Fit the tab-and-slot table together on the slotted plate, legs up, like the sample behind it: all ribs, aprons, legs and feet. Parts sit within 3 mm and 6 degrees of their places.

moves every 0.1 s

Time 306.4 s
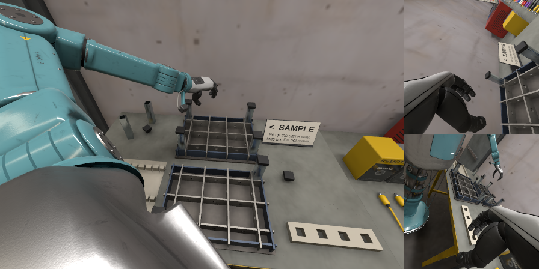C544 R632596237500600500436500577052t515513624i521580625m504580625e613539162 L503591395510588546416533456046t515484624i521423625m504423626e419523335 E551544

L500500500500500500500
hold
hold
L503499502501500499500
L509497506502499498500
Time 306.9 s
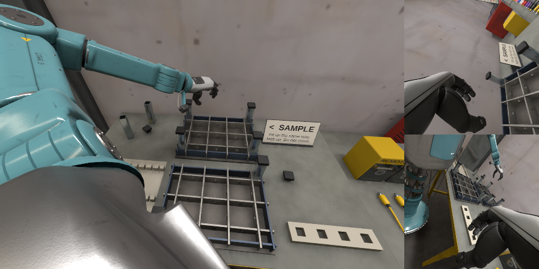C544 R632596237500600500436500577052t515513624i521580625m504580625e613539162 L503590395511588546417534456046t515484624i521423625m504423626e419524336 E551544

L515494509503498497500
L518492512503497496500
L518489516504495495500
L514489520503493495500
L506491522501490495500
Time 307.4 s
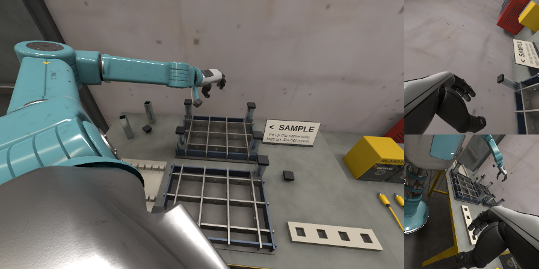C544 R632596237500600500436500577052t515513624i521580625m504580625e613539162 L512585404513584552424542451046t515484624i521423625m504423626e421537339 E551544

L496495523498488496500e502548499
L486500522495487496500e504550496
L474510520492487497500e501550490
L466516517490487498500e501547487
L462521512489488499500e501544484
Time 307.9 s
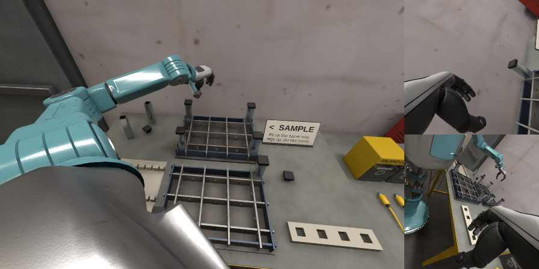C544 R632597237500600500436500577052t515513624i521580625m504580625e613539162 L500590414507590543440538430046t515484624i521423625m504423626e422562336 E551544

L461523507489490499500e501537484
L464523503489492499500e500529484
L470520500491494500500e500522487
L479514499494496500500e500514491
L489508499496497500500e500507495
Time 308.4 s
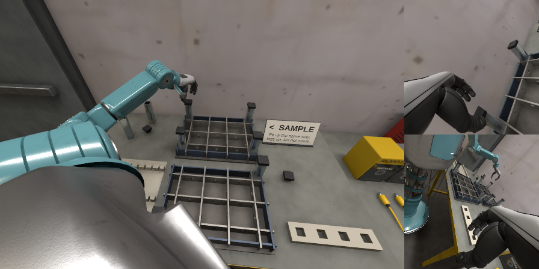C544 R632596237500600500436500577052t515513624i521580625m504580625e614539162 L484600414505596529449527418046t515484624i521423625m504423626e422576329 E551544

hold
L500500500
hold
hold
L495500499500499500500t500501500i500499500m500499500
L488501499499497500500
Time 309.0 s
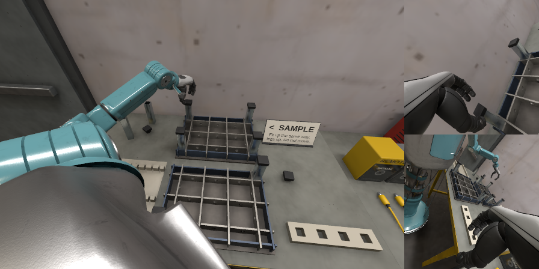C544 R632597237500600500436500577052t515513624i521580625m504580625e613539162 L483600413504596528450526417046t515484624i521422625m504423626e422577328 E551544

L476503497498492499500
L465505496497489499500
L455507494496486499500
L450507494495484499500
L448508494494483499500
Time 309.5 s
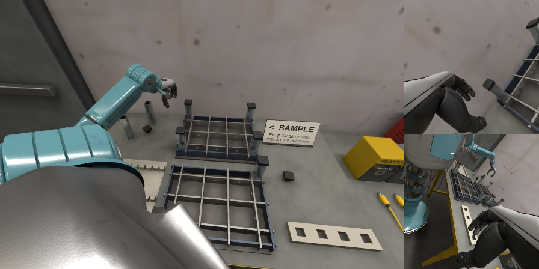C544 R632597237500600500436500577052t515513624i521580625m504580625e614539162 L462603410501598522472521406048t515485624i521422625m504422626e417582320 E551544

L447508494495483499500
L447508494495483499500
L448508493495483499500
L448508494495483499500
L448508494495483499500
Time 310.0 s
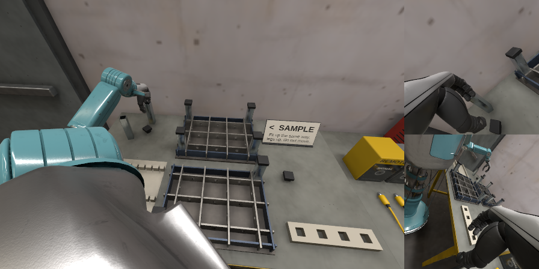C544 R632597237500600500436500577052t515513624i521580625m504580625e613539162 L434607406499599513502513401048t515485624i521422625m504422626e414585311 E551544

L447508494494483499500
L448508494495484499500
L453508494495485499500
L462508495496487500500e495496497
L476509497497492500500
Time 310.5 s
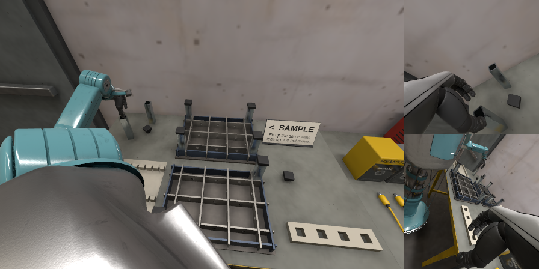C544 R633597237500600500436500577052t515513624i521580625m504580625e614539162 L411612403499600504527504404048t515485624i521422625m504422626e411585308 E551544

L488510499
L497508500
hold
hold
hold
L499504500
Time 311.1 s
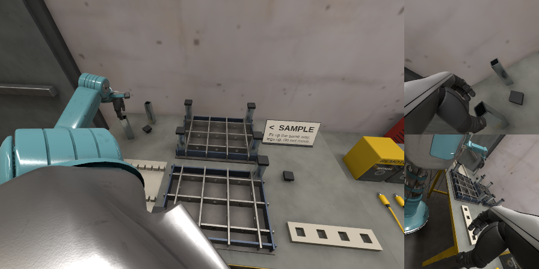C544 R633597237500600500436500577052t515513624i521580625m504580625e614539162 L409614402499600503529503404048t515485624i521422625m504422626e411585307 E551544

L499510500501502500500
L499518500
L500522499500502500500
L500520499
L500514500
